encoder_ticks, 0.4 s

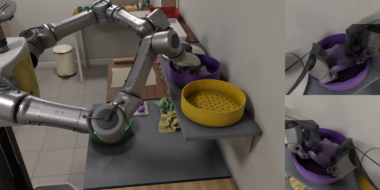R joints 73 31 -37 88 54 -85 56, 776 -42 370, -3 31 -95, 99 11 0, 10, tips 16 32 134, 17 69 135, 7 48 80, -11 44 71. L joints 97 47 -81 90 78 -55 71, 776 37 369, -3 -31 -95, -99 11 0, 10, tips 15 -31 134, 16 -69 136, 7 -47 80, -11 -43 71. Torso joints 734. Base. Camera 524 -1027 919, 6 84 -54, 100 -9 -3
2882,2404,1631,3045,2665,1078,2690,10,16,32,134,17,69,135,7,48,80,-11,44,71,3151,2588,1128,3074,2936,1427,2854,10,15,-31,134,16,-69,136,7,-47,80,-11,-43,71,734,0,0,2048

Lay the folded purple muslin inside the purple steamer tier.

2878,2405,1631,3046,2663,1081,2689,11,16,32,134,17,70,135,7,47,80,-11,43,72,3148,2588,1127,3077,2932,1429,2858,10,16,-32,134,16,-69,136,6,-47,79,-11,-43,71,734,0,0,2048
